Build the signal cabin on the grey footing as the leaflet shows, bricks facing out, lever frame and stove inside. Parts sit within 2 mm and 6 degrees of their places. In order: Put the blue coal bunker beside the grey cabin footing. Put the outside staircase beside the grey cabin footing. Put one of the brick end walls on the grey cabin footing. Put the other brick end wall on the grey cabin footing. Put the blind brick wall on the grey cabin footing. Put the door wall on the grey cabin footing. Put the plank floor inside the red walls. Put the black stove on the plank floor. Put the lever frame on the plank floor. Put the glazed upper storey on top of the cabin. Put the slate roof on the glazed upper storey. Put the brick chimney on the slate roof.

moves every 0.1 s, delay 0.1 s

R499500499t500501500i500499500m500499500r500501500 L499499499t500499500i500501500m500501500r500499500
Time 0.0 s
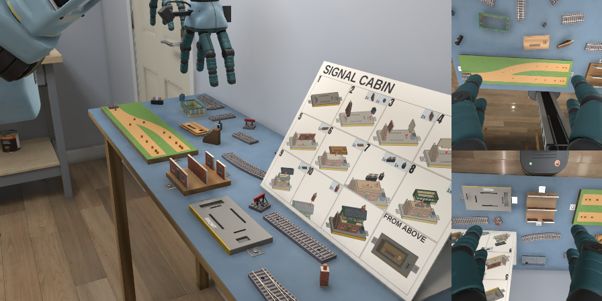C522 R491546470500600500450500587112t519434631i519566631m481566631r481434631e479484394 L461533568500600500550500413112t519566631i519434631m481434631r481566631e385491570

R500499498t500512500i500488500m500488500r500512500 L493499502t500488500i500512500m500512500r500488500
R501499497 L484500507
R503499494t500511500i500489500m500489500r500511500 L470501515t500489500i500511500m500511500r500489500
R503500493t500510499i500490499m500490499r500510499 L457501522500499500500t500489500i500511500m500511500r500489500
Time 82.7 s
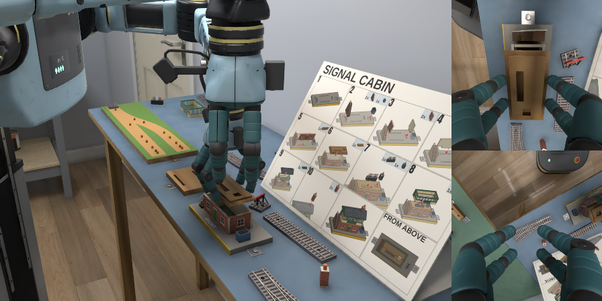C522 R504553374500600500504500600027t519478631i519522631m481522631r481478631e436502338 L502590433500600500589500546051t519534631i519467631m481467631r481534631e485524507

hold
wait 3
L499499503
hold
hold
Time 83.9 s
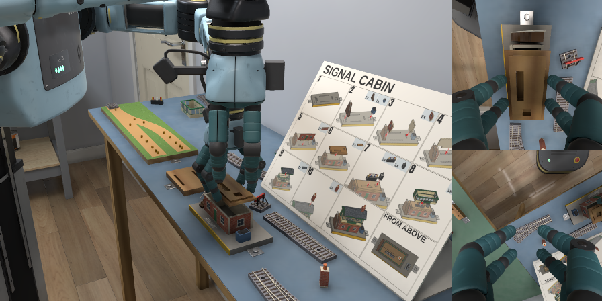C522 R504553374500600500504500600027t519478631i519522631m481522631r481478631e436502338 L502591433501600500589499546051t519534631i519467631m481467631r481534631e485524507

L497510506506500496500
L497509504505500497500
L498507503
L498505501
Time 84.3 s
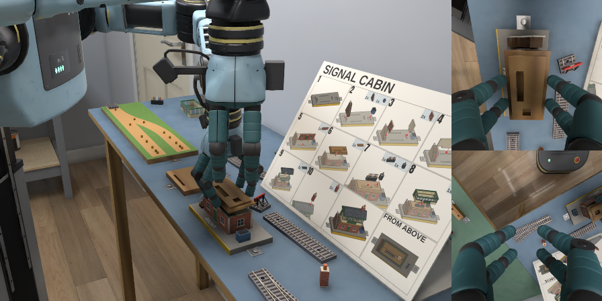C522 R504553374500600500504500600027t519478631i519522631m481522631r481478631e436502338 L501594435505600507589493545051t519534631i519467631m481467631r481534631e484525505

L499503501
L498502499
L498501498
L498501498498499501500
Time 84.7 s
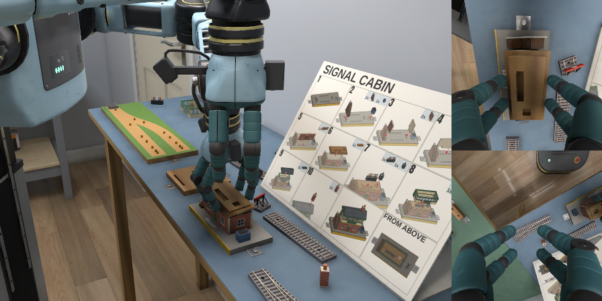C522 R504553374500600500504500600027t519478631i519522631m481522631r481478631e436502338 L501596435505600508589492545051t519534631i519467631m481467631r481534631e484525504

L499501500495499503500
L500502502493499504500
L500502503493500504500
L500502504495500503500
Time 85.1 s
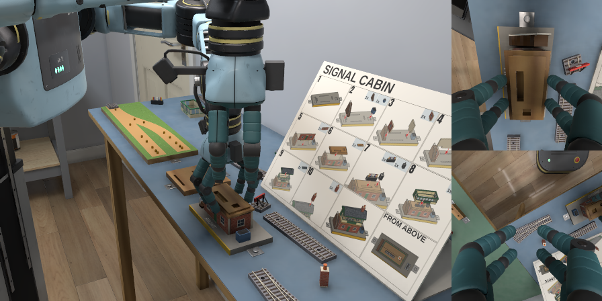C522 R504553374500600500504500600027t519478631i519522631m481522631r481478631e436502338 L501596434503600504589496546051t519534631i519467631m481467631r481534631e484526506

L499502503
L499501502
hold
hold
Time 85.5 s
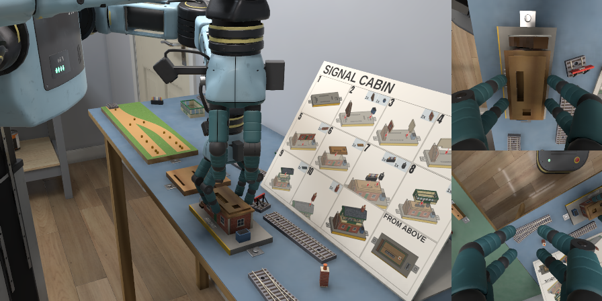C522 R504553374500600500504500600027t519478631i519522631m481522631r481478631e436503338 L501597434500600500589500546051t519534631i519467631m481467631r481534631e485527508

Lt500498500i500503500m500503500r500497500
Lt500499500i500501500m500501500r500499500
Lt500501500i500499500m500499500r500501500
Lt500503500i500497500m500497500r500503500
Lt500506500i500495500m500495500r500505500
Lt500506500i500494500m500494500r500506500
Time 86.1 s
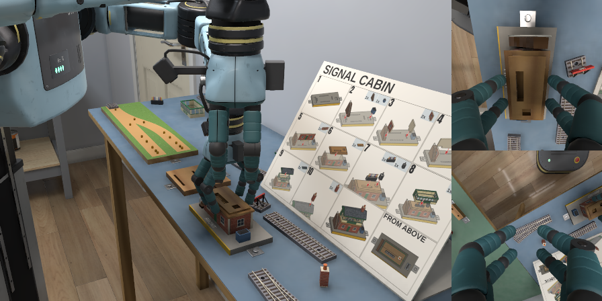C522 R504553374500600500504500600027t519478631i519522631m481522631r481478631e436502338 L501597434500600500589500546054t519535631i519465631m481465631r481535631e485527508

Lt500504500r500504500
hold
Li500499500m500499500
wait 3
L499499501
L499495501
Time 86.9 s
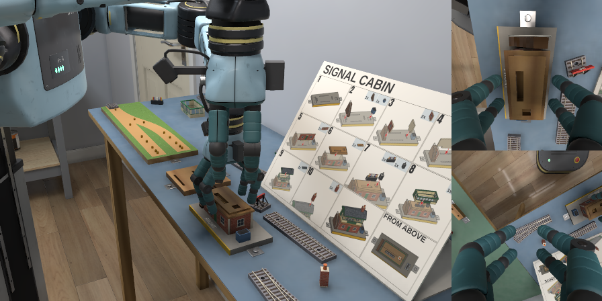C522 R504553374500600500504500600027t519478631i519522631m481522631r481478631e436502338 L501597434500600500589500546064t519540631i519460631m481460631r481540631e485527508

L499490501
L499486501
L499485501
L499489502
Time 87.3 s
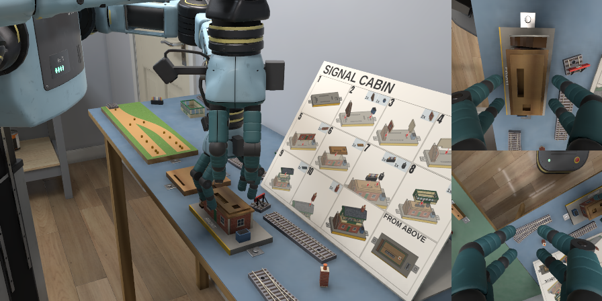C522 R504553374500600500504500600027t519478631i519522631m481522631r481478631e436502338 L501594434500600500589500546064t519540631i519460631m481460631r481540631e485526509

hold
hold
L499499501
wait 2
L499492508499499500500t500488500i500512500m500511500r500488500
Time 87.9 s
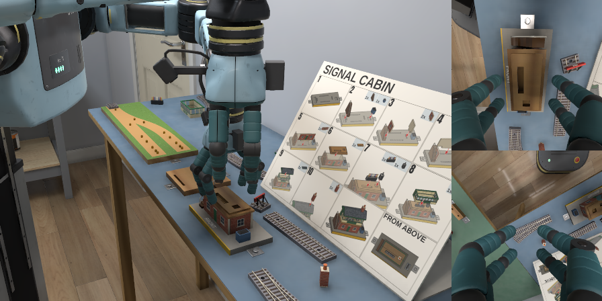C522 R504553374500600500504500600027t519478631i519522631m481522631r481478631e436502338 L501592435500600500589500546064t519540631i519460631m481460631r481540631e485525509

L499486518499498500500m500512500e503488517
Re501498501 L499482535500496500500t500488500i500512500m500512500r500488500e502486534
L498483551500494500500t500489500i500512500m500512500r500489500
L498486566500491501500t500494499i500509498m500509498r500491498
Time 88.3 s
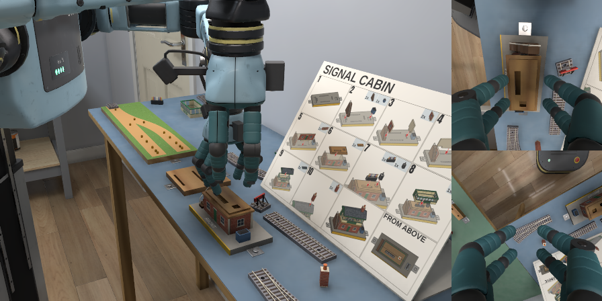C522 R504553374500600500504500600027t519478631i519522631m481522631r481478631e436503338 L501589439500600499588500548043t519529631i519470631m481470631r481530631e486522514

L497490575500489501500t500496500i500504500m500505500r500495500
L497493579501488501500t500494499i500509498m500509498r500491498
L497495580501487501500t500488496i500518494m500518494r500482494
L497497581501486501500t500497499i500505499m500505499r500495499
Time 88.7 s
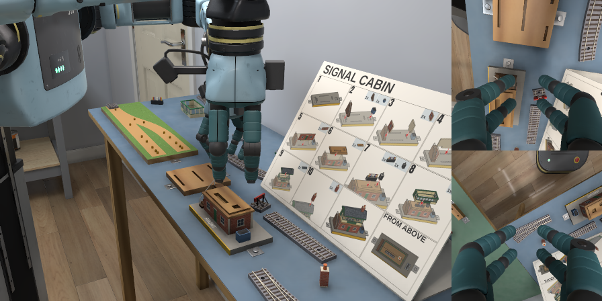C522 R504553374500600500504500600027t519478631i519522631m481522631r481478631e436502338 L501585462501600498582501558028t519522631i519478631m481478631r481521631e483519537

L497498581501485501500t500503501i500495501m500495501r500505501
L497499582501485501500i500490503m500490503r500510503
L497499582501484501500e452498556
L497500581501484501500i500497501
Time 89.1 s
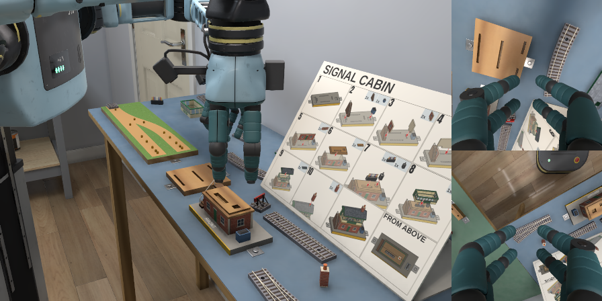C522 R504553374500600500504500600027t519478631i519522631m481522631r481478631e436502338 L501584489500600498571501570022t519520630i519482630m481482630r481518630e471519560

L497501581501484501500
L497502581501485501500
L497503581502485500500
L497505581502485500500
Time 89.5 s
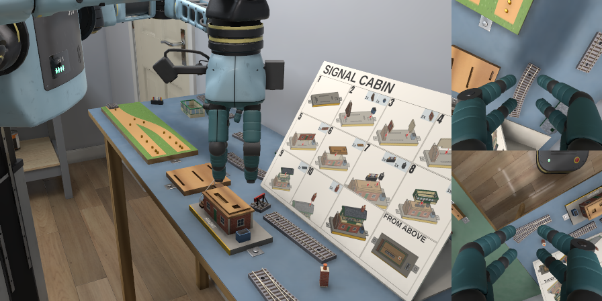C522 R504553375500600500504500600027t519478631i519522631m481522631r481478631e436502338 L500584516500600498557502582026t519521631i519479631m481479631r481521631e453519576

L497507581501486500500
L497509581501487500500
L497512580501487501500
L497517574502488501500
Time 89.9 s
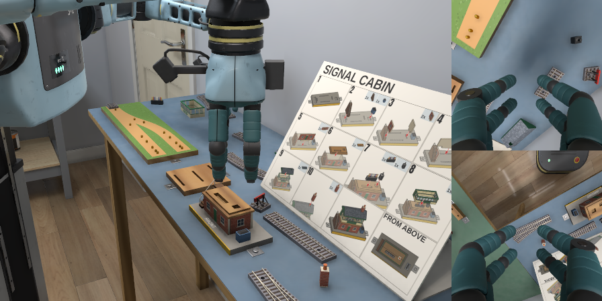C522 R504553375500600500504500600027t519478631i519522631m481522631r481478631e436502338 L500586542500600498543501590026t519521631i519479631m481479631r481521631e436521584

L497522566502490500500
L497524552502493500500
L498523537501495500500
L498516521
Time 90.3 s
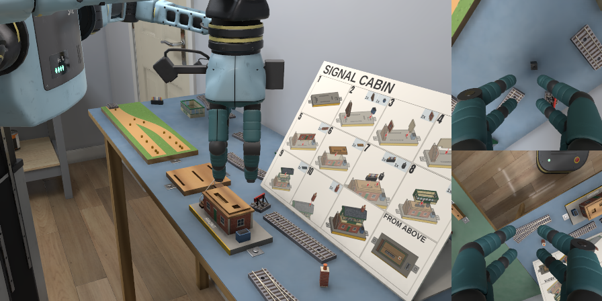C522 R504553375500600500504500600027t519478631i519522631m481522631r481478631e436502339 L500593565500600499532501595026t519521631i519479631m481479631r481521631e427522586

hold
hold
hold
hold
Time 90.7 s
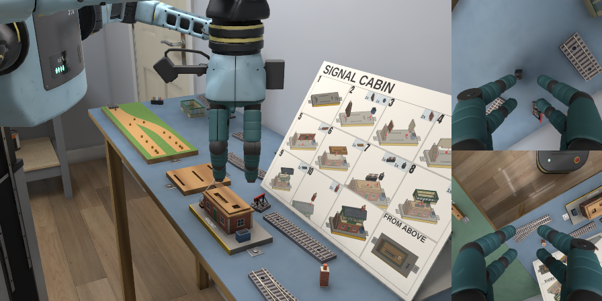C522 R504553375500600500504500600027t519478631i519522631m481522631r481478631e436502339 L499597570499600499530501596026t519521631i519479631m481479631r481521631e427523586

hold
hold
L499499499
L499499498
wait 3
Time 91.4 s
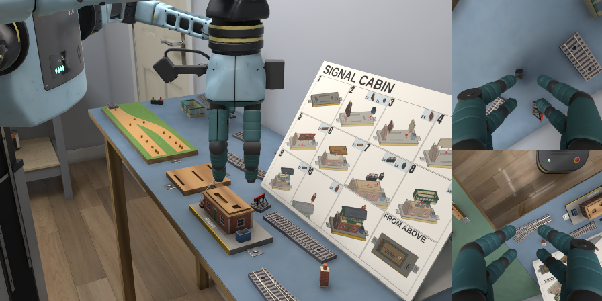C522 R504553375500600500504500600027t519478631i519522631m481522631r481478631e436502339 L499597570500600499530501596026t519521631i519479631m481479631r481521631e427523586

L501507493500497499500
L503514487501496499500
L503521487501496499500
L501523492
L499517497500499500500
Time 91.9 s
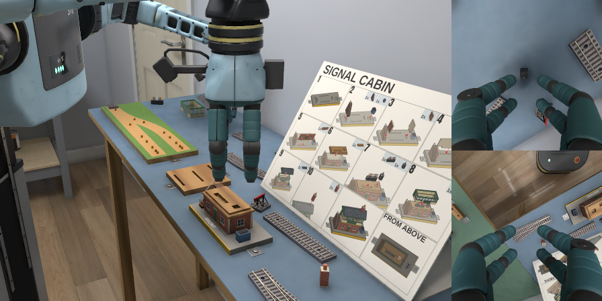C522 R504553375500600500504500600027t519478631i519522631m481522631r481478631e436502339 L500601567500600500526500596026t519521631i519479631m481479631r481521631e429523586

hold
L499502500
hold
hold
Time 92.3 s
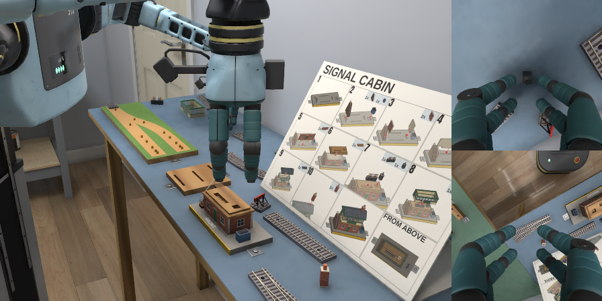C522 R504553375500600500504500600027t519478631i519522631m481522631r481478631e436502339 L500605566500600500525500597026t519521631i519479631m481479631r481521631e431524585

Lt500495500i500504500m500504500r500496500
hold
Lm500504500
Lt500495500i500504500m500504500r500496500
Lt500495500i500504500m500504500r500496500
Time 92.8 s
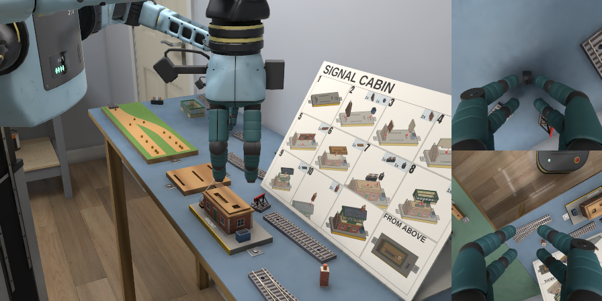C522 R504553375500600500504500600027t519478631i519522631m481522631r481478631e436502339 L500605566500600500526500597018t519516631i519482631m481482631r481518631e431524585

Li500504500m500504500r500496500
Lt500495500i500504500m500504500r500496500
Lt500495500i500504500m500504500r500496500
Lt500501500i500499500m500504500r500496500
Lt500501500m500504501r500496501
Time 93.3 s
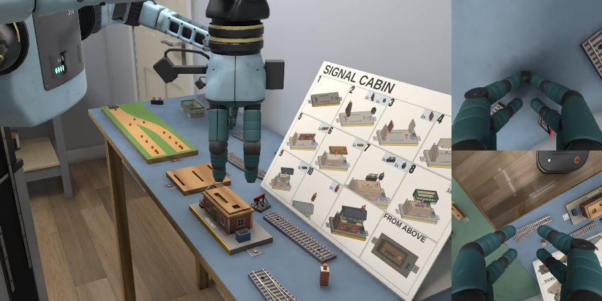C522 R504553375500600500504500600027t519478631i519522631m481522631r481478631e436502339 L500605566500600500526500597009t519511632i519485631m481488631r481512631e431524585

Lm500504501r500496501
Lm500504500r500496500
Lm500506500r500495500
Lt500496499i500505499m500505498r500495498
Lt500494500i500504500m500503500r500497500
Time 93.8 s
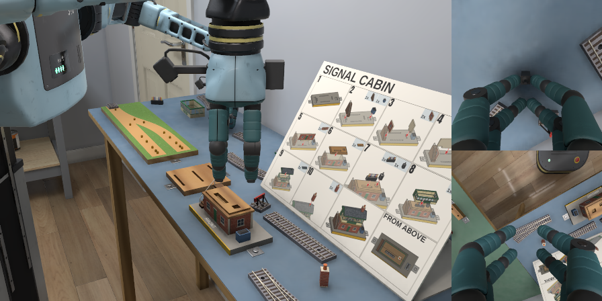C522 R504553375500600500504500600027t519478631i519522631m481522631r481478631e436502339 L500605566500600500526500597011t519512631i519485631m481493632r481507632e431524585

Lt500497500i500502501
Lt500497499i500504499m500506498r500494498
Lt500495497i500510496m500511495r500489495
Li500511495m500511494
Lt500493497i500512495m500513494r500488494
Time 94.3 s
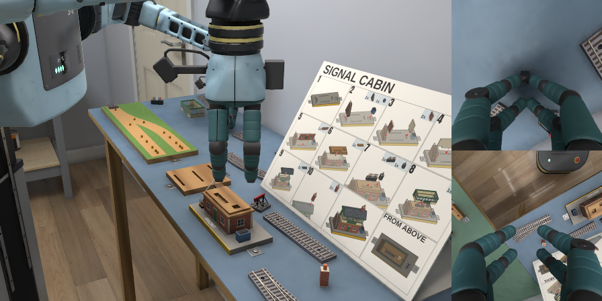C522 R504553375500600500504500600027t519478631i519522631m481522631r481478631e436502339 L500605566500600500526500597008t519510631i519485632m481494632r481506632e431524585

Li500511496
hold
hold
L499491497
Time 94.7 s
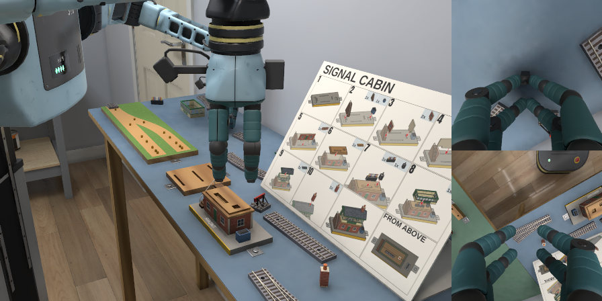C522 R504553375500600500504500600027t519478631i519522631m481522631r481478631e436502339 L500605566500600500526500597007t519510631i519486631m481494631r481506631e431524585

L500483491500502500500
L501475476500504500500
L501472459500506500500
L502474442500509500500e522495496
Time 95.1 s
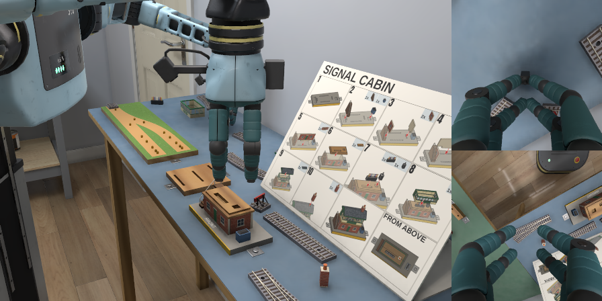C522 R504553375500600500504500600027t519478631i519522631m481522631r481478631e436502339 L501601563500600500527500596007t519510631i519486631m481494631r481506631e430523585

L503479430500510500500e532495493
L504484424500512500500e541494488
L503488421500513500500e547495483
L503489420499514500500e551495477
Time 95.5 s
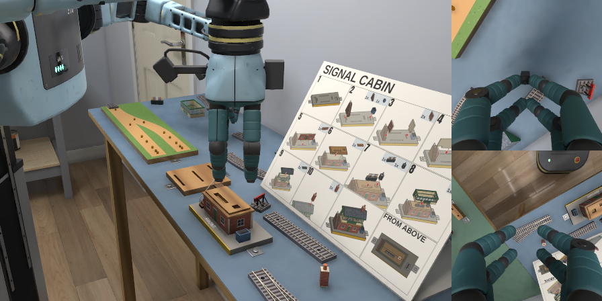C522 R504553375500600500504500600027t519478631i519522631m481522631r481478631e436502339 L502593542501600501537499593007t519510631i519486631m481494631r481506631e439522583

L503490420499514500500e554495471
L503491420499515500500e555497465
L503492420499516500500e555495457
L503493419499516500500e553498452
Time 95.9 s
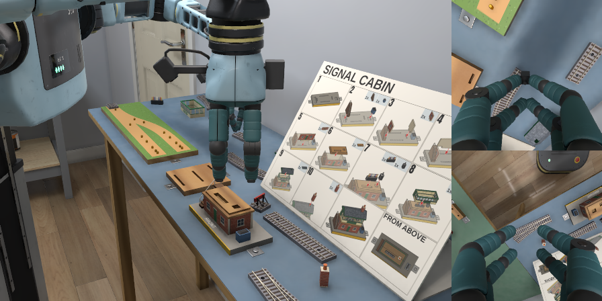C522 R504553375500600500504500600027t519478631i519522631m481522631r481478631e436502339 L503590515501600501552499585007t519510631i519486631m481494631r481506631e457520574

L504493419499516500500e549499448
L503494419498515500500e544500443
L503494420498515500500e540499436
L503495420499515500500
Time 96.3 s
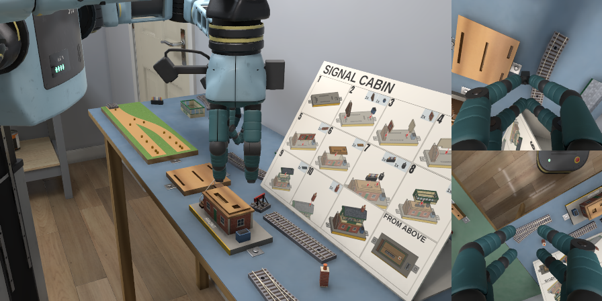C522 R504553374500600500504500600027t519478631i519522631m481522631r481478631e436502338 L505588488500600501567499574007t519510631i519486631m481494631r481506631e474519557

L503495419499515500500
L503496419499515500500
L503496419498514499500
L503497420498513499500
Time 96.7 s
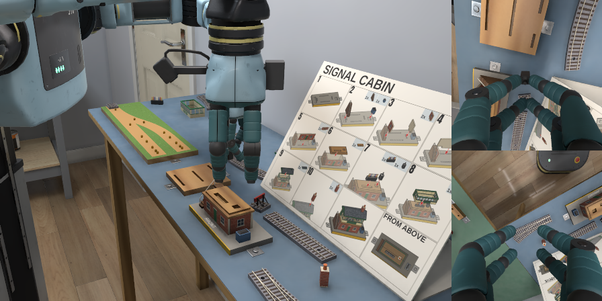C522 R504553374500600500504500600027t519478631i519522631m481522631r481478631e436502338 L506586462499600501579500562007t519510631i519486631m481494631r481506631e484519533

L503497423498512499500
L502498432498510499500
L502500443499507499500
L501506458499505499500
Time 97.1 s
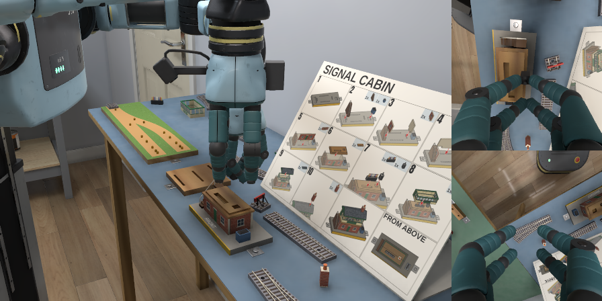C522 R504553374500600500504500600027t519478631i519522631m481522631r481478631e436502338 L507585436499600501587500550007t519510631i519486631m481494631r481506631e485521508

L501511471
L501514484
L500515493
hold
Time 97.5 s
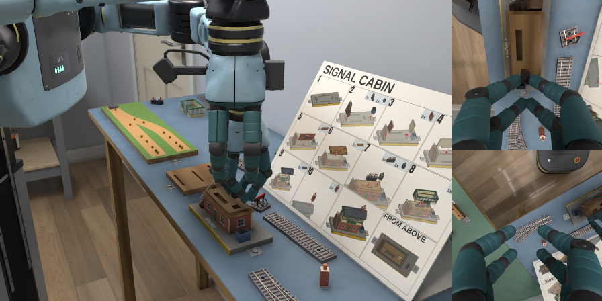C522 R504553374500600500504500600027t519478631i519522631m481522631r481478631e436502339 L508588423500600501589500546007t519510631i519486631m481494631r481506631e482524495

L499505501
hold
hold
hold
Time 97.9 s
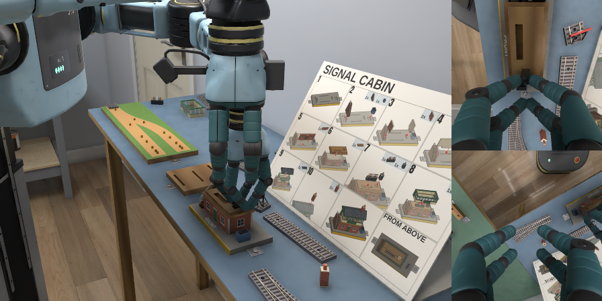C522 R504553374500600500504500600027t519478631i519522631m481522631r481478631e436502339 L508591423500600500589500546007t519510631i519486631m481494631r481506631e481525494

hold
hold
L499499503
hold
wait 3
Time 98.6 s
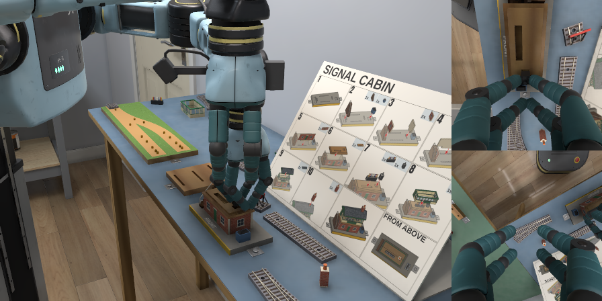C522 R504553374500600500504500600027t519478631i519522631m481522631r481478631e436502338 L508591423500600500589500546007t519510631i519486631m481494631r481506631e482525495

L499500501499500500500
L499500502
L499501502499499500500
L499501502
L499502501
hold
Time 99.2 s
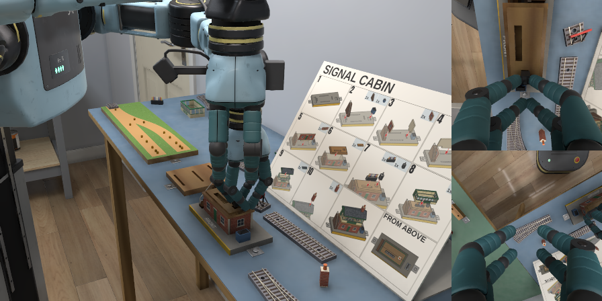C522 R504553374500600500504500600027t519478631i519522631m481522631r481478631e436502338 L508591423500600499589500547007t519510631i519486631m481494631r481506631e482525495

L499502500
L499502501
L499503501
L498503502
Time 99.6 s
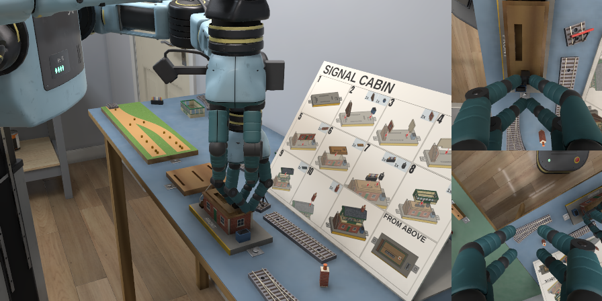C522 R504553374500600500504500600027t519478631i519522631m481522631r481478631e436502338 L508592423500600499588500547007t519510631i519486631m481494631r481506631e482526495

L498503502
L498503502
L498502501
hold
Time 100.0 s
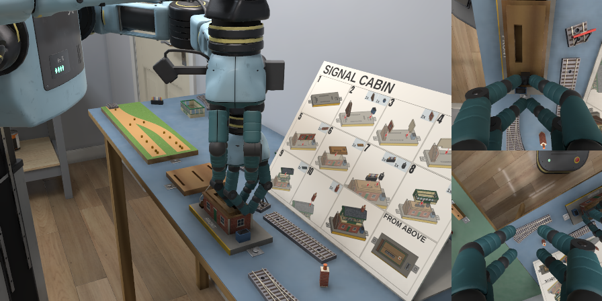C522 R504553374500600500504500600027t519478631i519522631m481522631r481478631e436502338 L508593423500600499588500547007t519510631i519486631m481494631r481506631e482526495

hold
hold
hold
Lt500495498i500509497m500509496r500491496
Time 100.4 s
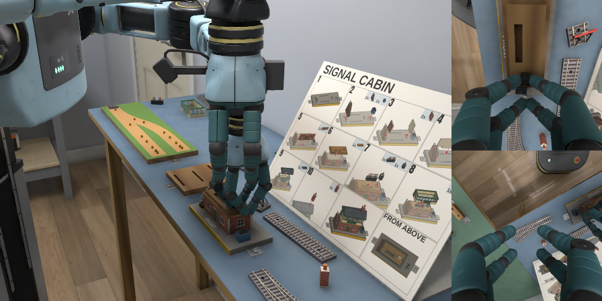C522 R504553374500600500504500600027t519478631i519522631m481522631r481478631e436502338 L507594423500600499588500547008t519510631i519486631m481494632r481506632e482526495

Lt500498500i500503499m500503499r500497499
Lt500501500i500499500m500499500r500501500
Lt500503500i500497500m500497500r500503500
Lt500505500i500495500m500495500r500505500
Lt500510499i500490499m500488499r500512499
Lt500507500i500493500
Li500499500
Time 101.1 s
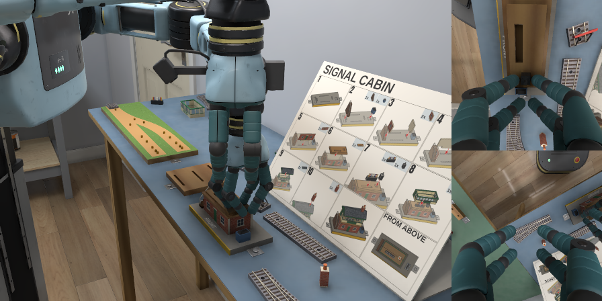C522 R504553374500600500504500600027t519478631i519522631m481522631r481478631e436502338 L507594423500600499588500547018t519515631i519481631m481489632r481511632e482526495

Li500503500
Lr500501500
Li500502500
hold
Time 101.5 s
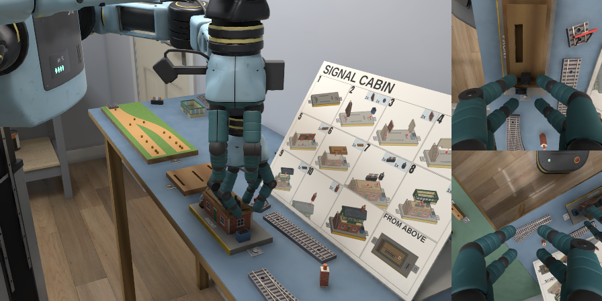C522 R504553374500600500504500600027t519478631i519522631m481522631r481478631e436502339 L507594423500600499588500547023t519520631i519480631m481481631r481519631e482526495

hold
L499490501
L498481504
L491475517500499500500
L482476533500497500500
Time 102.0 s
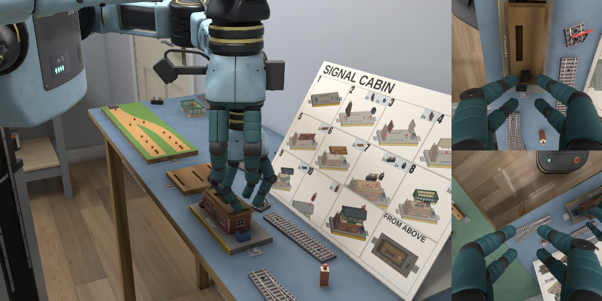C522 R504553374500600500504500600027t519478631i519522631m481522631r481478631e436502338 L507590424500600499588500547023t519520631i519481631m481481631r481519631e482525496

L476481552500496500500
L472488565500494501500
L472493573501493501500
L473496576501492501500
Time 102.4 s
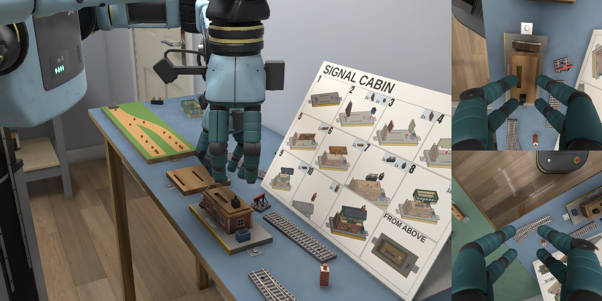C522 R504553374500600500504500600027t519478631i519522631m481522631r481478631e436502338 L500585440501600498586500551023t519520631i519481631m481481631r481519631e486520513

L476497578501492501500
L478497578501492502500
L480496579501491502500
L481495579501491502500e464494572
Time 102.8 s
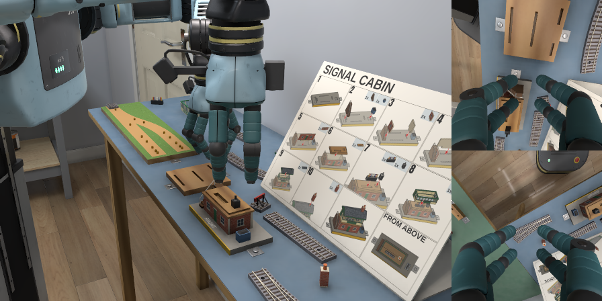C522 R504553374500600500504500600027t519478631i519522631m481522631r481478631e436502338 L493583466501600498581500559023t519520631i519481631m481481631r481519631e482518539

L482495579501490501500
L482495579501490501500
L483495579501490501500
L483496579501490501500
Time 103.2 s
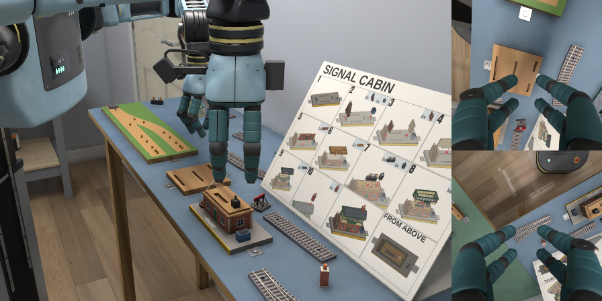C522 R504553374500600500504500600027t519478631i519522631m481522631r481478631e436502338 L487582492501600498574500568023t519520631i519481631m481481631r481519631e468517563

L482497579501490501500
L481498578502489501500
L480499578502489501500
L478500578502489501500
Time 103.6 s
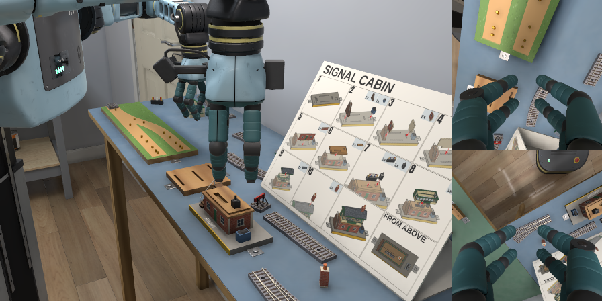C522 R504553375500600500504500600027t519478631i519522631m481522631r481478631e436502339 L482580518501600498565501576023t519520631i519481631m481481631r481519631e443520582

L476503577501489501500
L475505576501489501500
L473507576501489501500e425510492
L471508575502489501500e431511487
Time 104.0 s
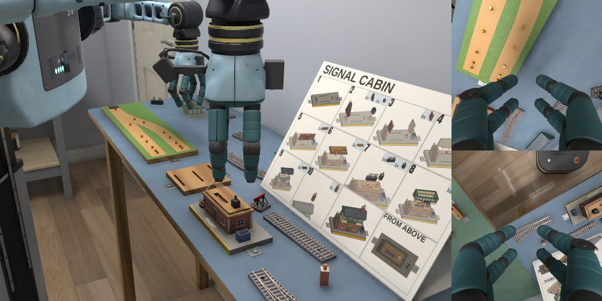C522 R504553375500600500504500600027t519478631i519522631m481522631r481478631e436502339 L475581544501600498555501584023t519520631i519481631m481481631r481519631e414523587

L470510574502489501500
L469511574501489501500
L468512574501490501500e457502482
L468512574501490500500e465502483
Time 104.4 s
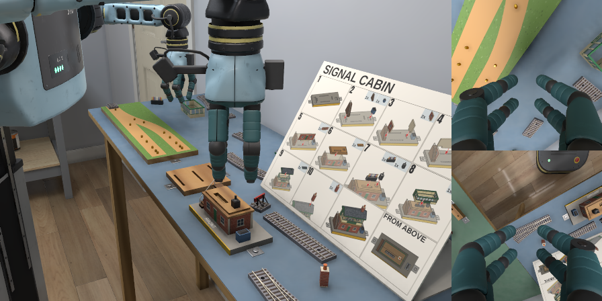C522 R504553375500600500504500600027t519478631i519522631m481522631r481478631e436502339 L466585568500600498544502590023t519520631i519481631m481481631r481519631e392526582

L468513574502490500500e474502486
L468513574502490500500e483500490
L469513574502491501500e490501494
L469512574501492501500e497502498
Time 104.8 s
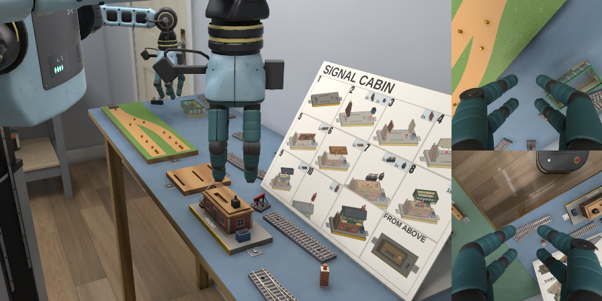C522 R504553375500600500504500600027t519478631i519522631m481522631r481478631e436502339 L456589593500600498534501594023t519520631i519481631m481481631r481519631e382526577

L470512574501492500500e502502501
L470512574502492500500e507502504
L471512570502493500500e514502508
L472512564502494501500e517504509
